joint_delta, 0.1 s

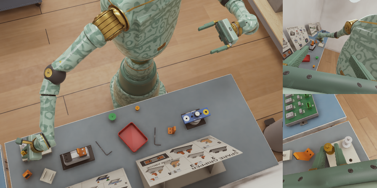R joints -27 55 27 57 44 -78 -63, 67 -829 948, -36 -56 -75, -85 53 1, 23. L joints 39 40 -32 114 -71 84 -78, 326 64 1300, -37 -93 -7, -93 36 9, 110. Torso joints 496. Base. Camera 586 -659 2288, -25 31 -92, 69 72 5

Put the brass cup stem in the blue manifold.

R395480586659570402502477 L499501501501500500500500 B500500500
